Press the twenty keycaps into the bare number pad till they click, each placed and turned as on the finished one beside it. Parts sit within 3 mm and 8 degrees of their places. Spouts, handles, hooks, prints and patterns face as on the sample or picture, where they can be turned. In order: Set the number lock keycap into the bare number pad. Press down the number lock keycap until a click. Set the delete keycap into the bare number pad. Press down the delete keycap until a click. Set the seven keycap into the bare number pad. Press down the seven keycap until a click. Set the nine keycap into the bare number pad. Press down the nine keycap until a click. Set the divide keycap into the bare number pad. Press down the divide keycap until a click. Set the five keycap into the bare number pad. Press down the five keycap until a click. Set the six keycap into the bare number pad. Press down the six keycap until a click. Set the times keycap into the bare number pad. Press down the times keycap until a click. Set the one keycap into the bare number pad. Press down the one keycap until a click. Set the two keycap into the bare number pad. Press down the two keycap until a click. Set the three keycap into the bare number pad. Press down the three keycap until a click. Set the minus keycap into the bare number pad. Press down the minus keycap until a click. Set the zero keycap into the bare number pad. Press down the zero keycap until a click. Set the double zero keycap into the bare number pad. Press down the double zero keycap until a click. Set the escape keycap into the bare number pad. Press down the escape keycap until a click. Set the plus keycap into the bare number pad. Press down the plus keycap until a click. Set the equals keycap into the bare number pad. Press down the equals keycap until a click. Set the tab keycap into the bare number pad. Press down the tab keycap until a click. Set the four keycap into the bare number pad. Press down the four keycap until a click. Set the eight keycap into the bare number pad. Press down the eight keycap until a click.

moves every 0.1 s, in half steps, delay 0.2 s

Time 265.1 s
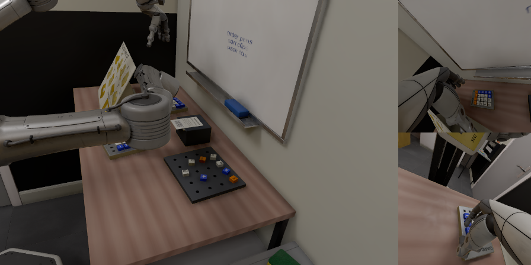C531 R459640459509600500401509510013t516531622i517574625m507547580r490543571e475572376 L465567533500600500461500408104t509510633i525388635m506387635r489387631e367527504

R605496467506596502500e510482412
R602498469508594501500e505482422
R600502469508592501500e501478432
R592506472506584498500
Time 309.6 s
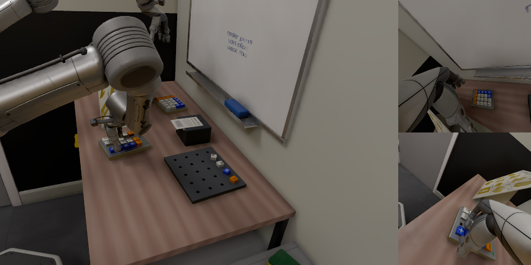C531 R434644454503600495453506588013t516530622i518571624m507547578r490543570e467536374 L465568533500600500461500408104t509510633i525388635m506387635r489387631e368528503

R500524498
R500528498
R500524496i499504503
R500520494i499506505
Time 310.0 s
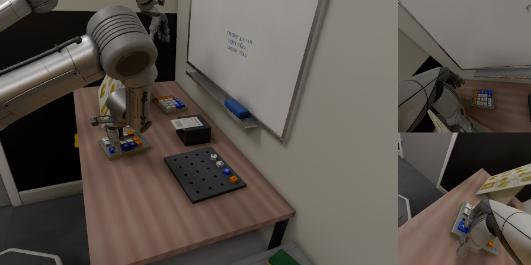C531 R435647454506599490453512587011t516530622i519568621m507547580r490543571e465534378 L465567533500600500461500408104t509510633i525388635m506387635r489387631e368528503

Ri498508506
Ri498509507
R501516492i498511508
R503498492496502498500i497512508
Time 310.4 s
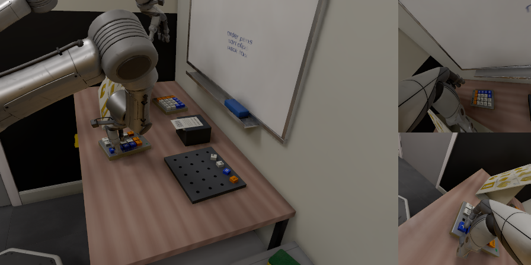C531 R435648454505599491453511588010t516530622i519566619m507547580r490543571e465535378 L465568533500600500461500408104t509510633i525388635m506387635r489387631e368528503

R511478491496510498500i497513508
R543472489498534498500i497512507
R569472487502556500500
R561480486502552500500i501495497
